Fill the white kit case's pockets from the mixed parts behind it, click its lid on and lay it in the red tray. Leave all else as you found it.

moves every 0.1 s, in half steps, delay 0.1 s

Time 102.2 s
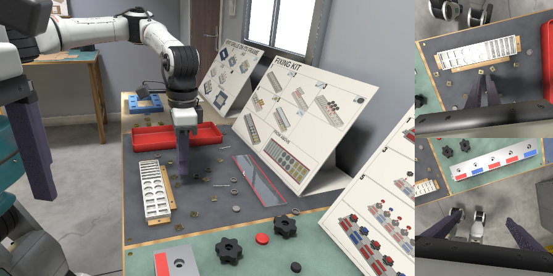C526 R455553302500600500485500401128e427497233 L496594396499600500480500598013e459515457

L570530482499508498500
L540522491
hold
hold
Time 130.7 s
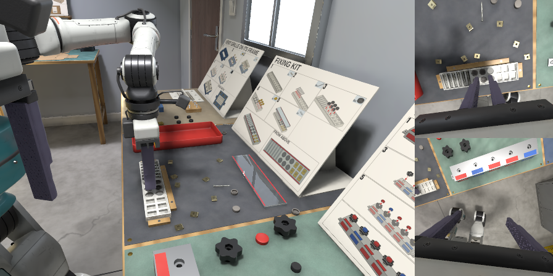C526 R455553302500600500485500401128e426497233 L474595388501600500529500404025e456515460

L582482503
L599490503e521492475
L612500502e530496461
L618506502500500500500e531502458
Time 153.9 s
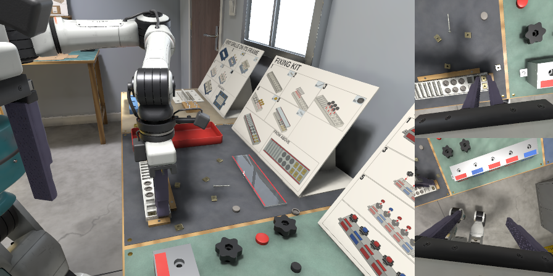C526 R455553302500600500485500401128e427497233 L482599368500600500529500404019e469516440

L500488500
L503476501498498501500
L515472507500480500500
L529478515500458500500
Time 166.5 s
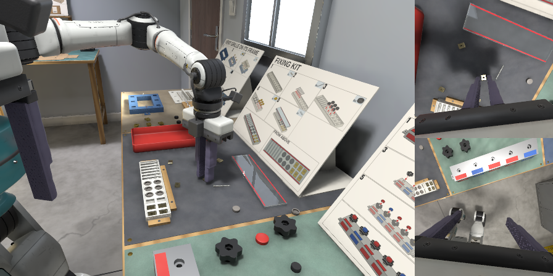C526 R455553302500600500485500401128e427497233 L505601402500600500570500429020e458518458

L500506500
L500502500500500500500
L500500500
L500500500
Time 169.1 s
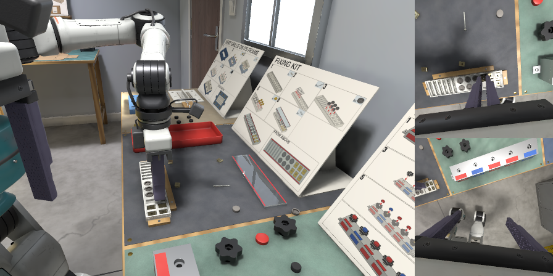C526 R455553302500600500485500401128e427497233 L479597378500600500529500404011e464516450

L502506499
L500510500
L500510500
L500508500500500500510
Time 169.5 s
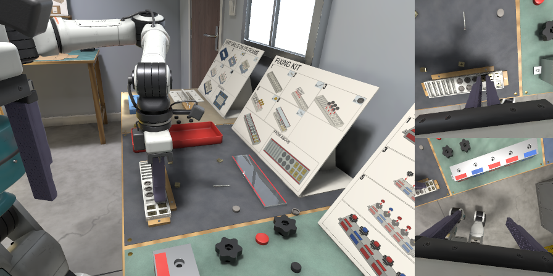C526 R455553302500600500485500401128e427497233 L479599378500600500529500404011e464516450

L500506500500500500508
hold
hold
L500498500
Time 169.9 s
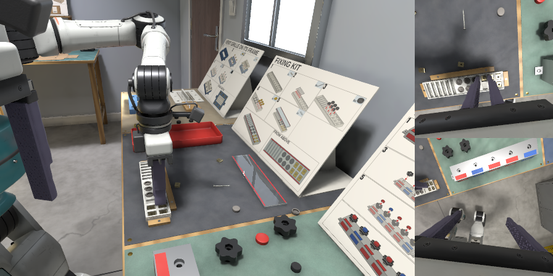C526 R455553302500600500485500401128e427497233 L479600378500600500529500404019e464517450

L500486500
L501474504500496500500
L500470523500478500500e486480518
L499472549500458500500
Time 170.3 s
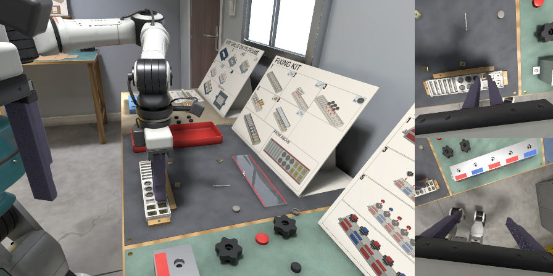C526 R455553302500600500485500401128e427497233 L479595380500600500535500407019e462514452

L498480574500438500500
L497488589500422500500
L499494599500412500500
L499500605501408502500
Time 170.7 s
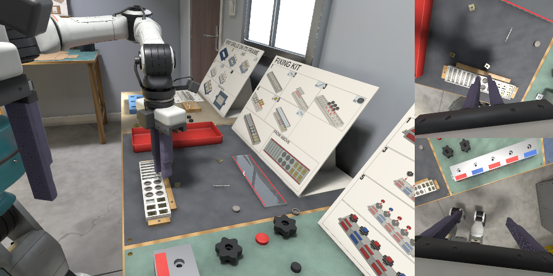C526 R455553302500600500485500401128e427497233 L479592395500600499574499433019e453514463

L498508603503410501500
L498516595502416499500
L497524578502430499500
L499526560501448502500
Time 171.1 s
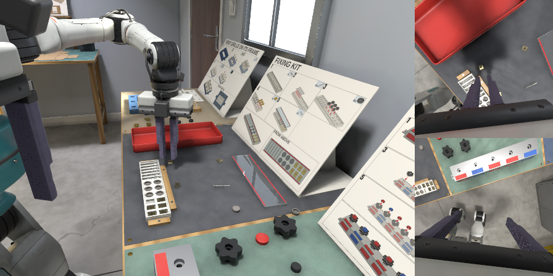C526 R455553302500600500485500401128e427497233 L479595419501600500600499498019e433518478

L500516534501472502500
hold
L500500500502500499500
hold
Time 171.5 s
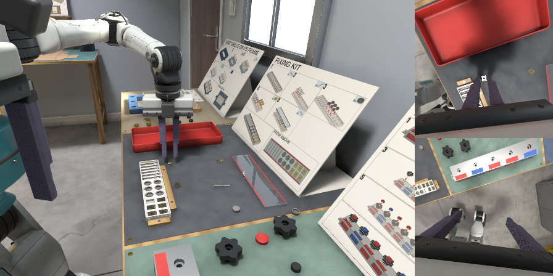C526 R455553302500600500485500401128e427497233 L479597423500600500599500511019e430518480

L500502500
L500510500500502500500
L500520500500504500500
L502520499500504500500
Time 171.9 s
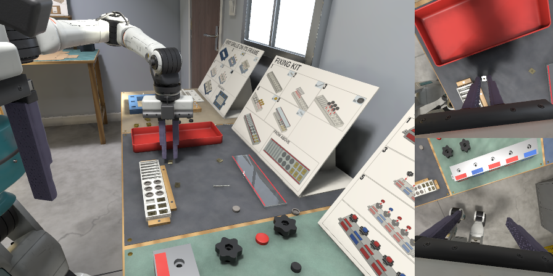C526 R455553302500600500485500401128e427497233 L479600423500600500600500509019e431519479

L502514499
L500510500
Re500500500 L500508500500500500489e502494499
L500504500
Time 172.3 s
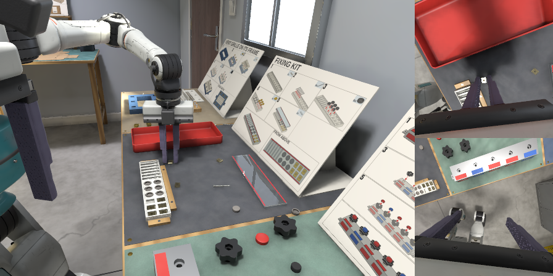C526 R455553302500600500485500401128e427497233 L479602423500600500600500509019e432519479

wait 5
L500500500500500500490
hold
hold
L500498500
L500486500
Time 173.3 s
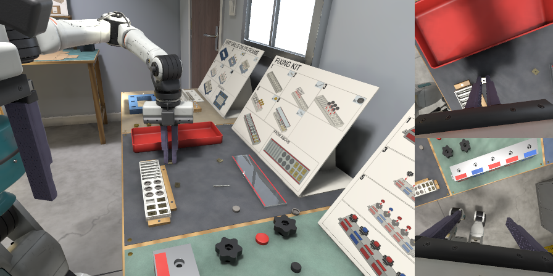C526 R455553302500600500485500401128e427497233 L479602423500600500600500509011e432518479

L500474496500504500500
L497470475500522500500
L496470450500542500500
L495474425500562500500
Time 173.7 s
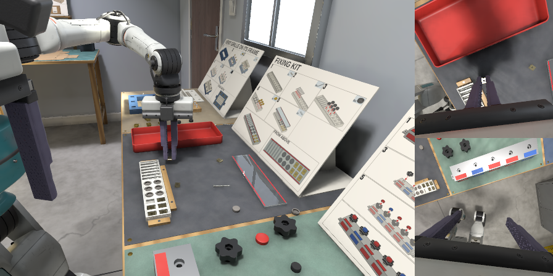C526 R455553302500600500485500401128e427497233 L479597420500600500600500497011e434517478

L493482408500576500500
L493490396500586500500e581482442
L491496390498590501500e583482430
L492502394498588501500
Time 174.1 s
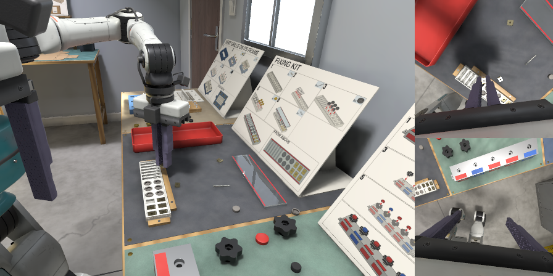C526 R455553302500600500485500401128e427497233 L477593399500600501581500441011e451514465

L493510402498582501500
L495518419497568499500
L494522438497552499500
L496514467497528499500
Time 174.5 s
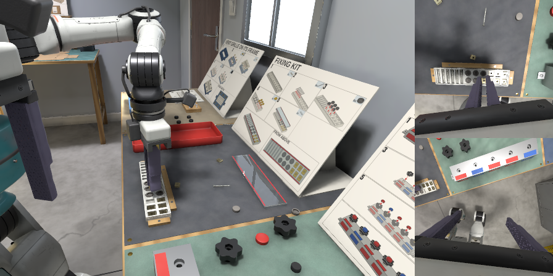C526 R455553302500600500485500401128e427497233 L475596379500600500536500407011e463515450

L498504490500508500500
hold
hold
hold
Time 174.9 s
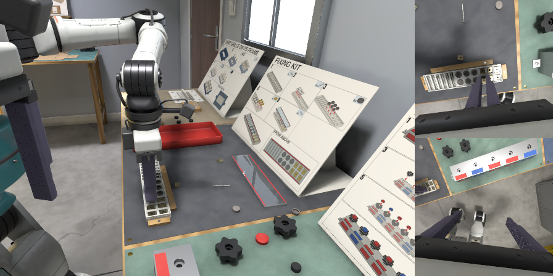C526 R455553302500600500485500401128e427497233 L475597376500600500529500404011e464515449

hold
L501500502
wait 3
L500506500
L500512500
L500512500
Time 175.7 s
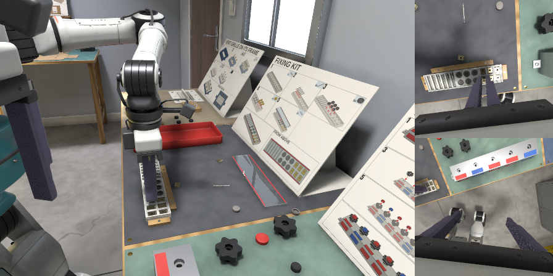C526 R455553302500600500485500401128e427497233 L475598377500600500529500404011e464516449

L500508500500500500510
L500504500500500500508
hold
hold
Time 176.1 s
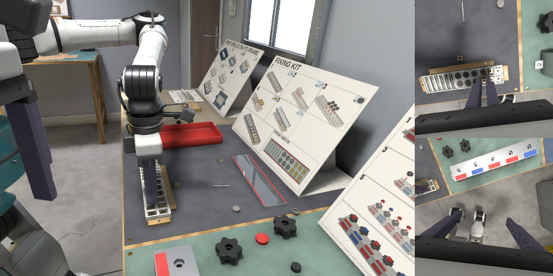C526 R455553302500600500485500401128e427497233 L475600377500600500529500404011e464516449

hold
hold
L500498500
L500488500
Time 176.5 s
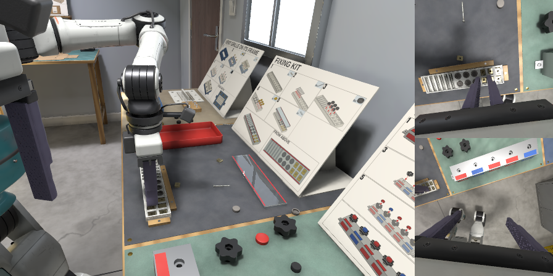C526 R455553302500600500485500401128e427497233 L475600377500600500529500404019e464516449

L503474501500502500540
L521472509500516500540
L544474520500532500540e490482514
L563480530500544500540e490486512
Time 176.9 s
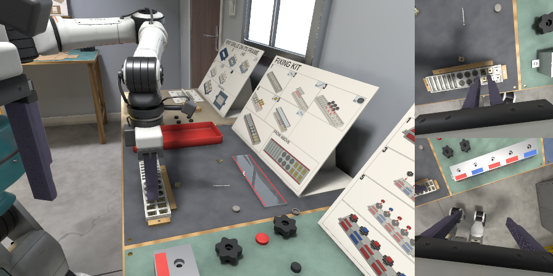C526 R455553302500600500485500401128e427497233 L477595377500600500524500403019e463514450

L575484536500556500540e492494512
L588490541500566500523e496498506
L599494546500572500500
L604500548500578500500
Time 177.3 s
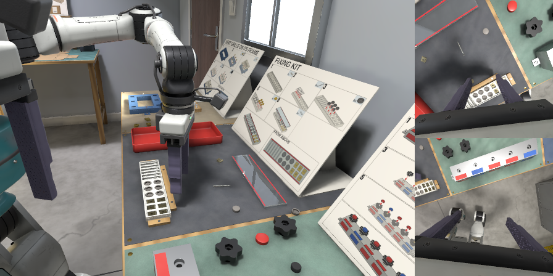C526 R455553302500600500485500401128e427497233 L496592386500600500477500403068e462513452

L606502548499580498500
L604508548501578497500
L601512547501576497500
L594516544501570497500
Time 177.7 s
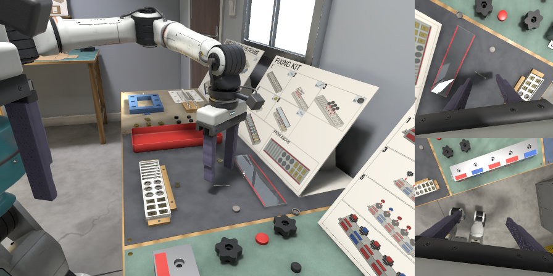C526 R455553302500600500485500401128e427497233 L516592395499600500432499426068e464515449

L583518539501562497500
L567524530501552497500
L553526523501540497500
L530518512501522497500
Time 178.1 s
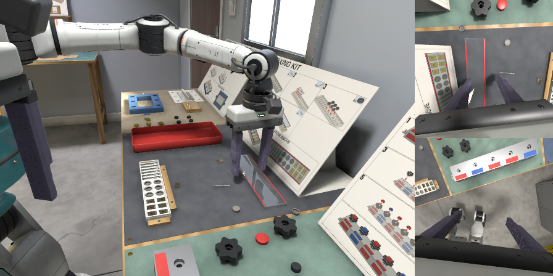C526 R455553302500600500485500401128e427497233 L535597404499600500405499468068e470520437

L510506503499508498500
hold
hold
hold
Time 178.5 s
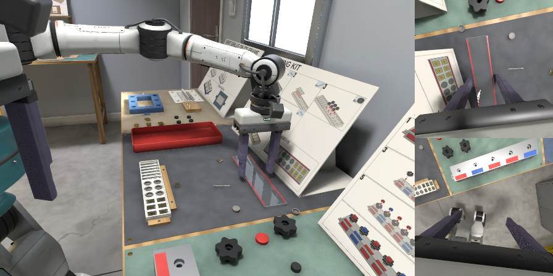C526 R455553302500600500485500401128e427497233 L538598405500600499403500475068e470521437

hold
hold
L501500497
hold
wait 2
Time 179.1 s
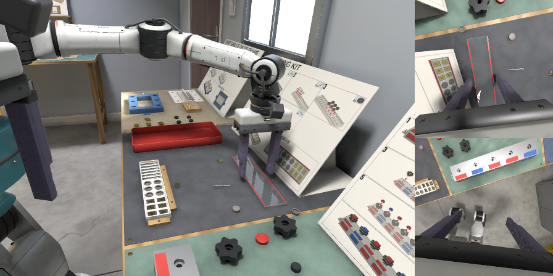C526 R455553302500600500485500401128e427497233 L538598405500600500403500475068e470521437

L501508502
L501516502
L501516502
L500512500
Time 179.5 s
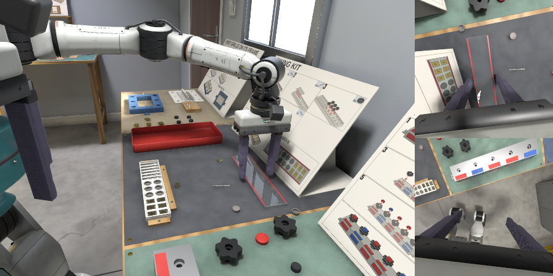C526 R455553302500600500485500401128e427497233 L538600405500600500403500475068e470522436

L499508498
L499506498500500500482
hold
hold
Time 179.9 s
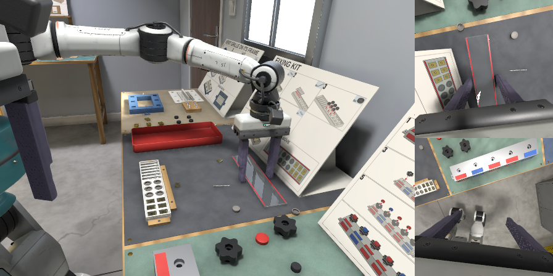C526 R455553302500600500485500401128e427497233 L538602405500600500403500474068e470522436

hold
hold
hold
L500496500
L500482500500500500490
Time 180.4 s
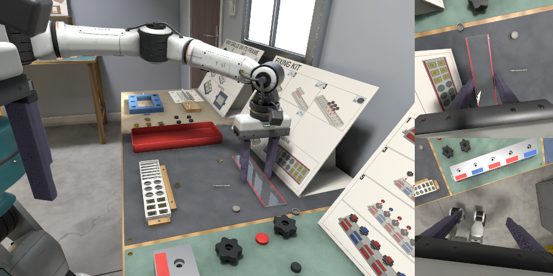C526 R455553302500600500485500401128e427497233 L538602405500600500403500475057e470522436

L497468499
L479470495
L457478493
L436484488501498502500
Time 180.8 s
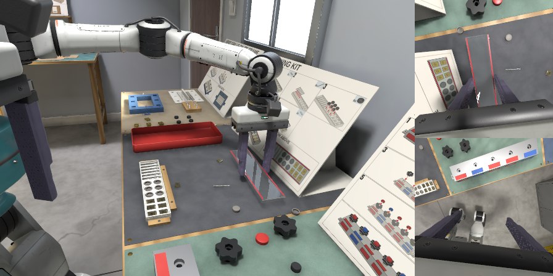C526 R455553302500600500485500401128e427497233 L533596404501600500403501475057e468519441

L421486483e472482551
L406490478e467478553
L397494477e466488551
L391496477499498503500e466496547
